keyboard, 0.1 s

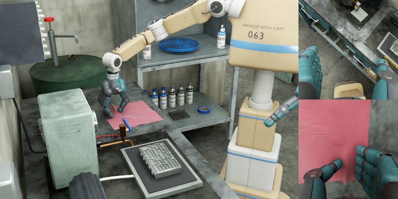R -197 810 1558, -2 100 -1, -93 -2 -36, 34, tips 0 -29 180, 43 31 184, 14 31 184, -14 31 184, -43 31 184. L 480 589 948, -41 82 -40, -87 -21 45, 156, tips 0 97 180, 43 -93 183, 14 -93 183, -14 -93 183, -43 -93 183. Camera 837, -1 44 90, 100 2 0

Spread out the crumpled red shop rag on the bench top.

R> d1 z10 thumb 0 -2 0 index 0 -1 0 middle 0 1 0 ring 0 2 0 little 0 2 0
